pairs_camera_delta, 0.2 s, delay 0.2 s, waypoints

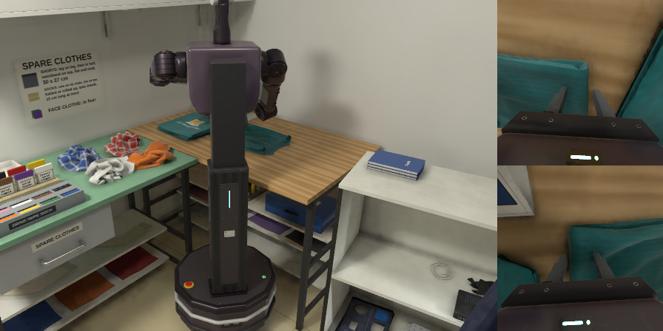R -38 -240 2391, 19 88 44, 78 13 -61, 50. L -145 -185 2273, 19 88 44, -77 -14 62, 50. Base. Camera 1661, 2 -90 -43

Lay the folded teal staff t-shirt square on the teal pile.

R: position x=+0 y=+16 z=+8 rotation rx=+0.1 ry=+0.0 rz=+0.0 | L: position x=+0 y=+14 z=+7 rotation rx=+0.1 ry=+0.0 rz=-0.1 | base forward=+0 left=+0 turn_left=+0.0
